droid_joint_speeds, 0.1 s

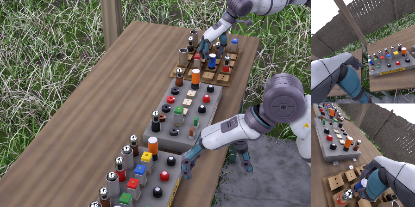R joints 138 81 -95 114 -97 61 -161, 697 -423 60, 0 0 -100, 96 28 0, 29, tips 21 33 153, 34 82 155, 9 83 154. L joints 135 63 -63 84 78 -91 18, 799 495 308, 0 0 -100, -100 0 0, 119, tips 22 14 152, 30 -130 154, 6 -130 154. Torso joints 282. Base. Camera 935 1224 1062, 1 -79 -61, -100 0 -2

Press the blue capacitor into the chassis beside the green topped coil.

[-0.02, 0.00, -0.01, -0.01, 0.00, -0.02, -0.01, 0.92, 0.010, 0.079, -0.029, -0.010, -0.027, -0.019, -0.005, -0.018, -0.023, 0.00, -0.01, 0.00, 0.00, 0.00, 0.00, 0.00, 0.00, 0.000, 0.000, 0.000, 0.000, 0.000, 0.000, 0.000, 0.000, 0.000, 0.000, 0.000, 0.000, 0.00]
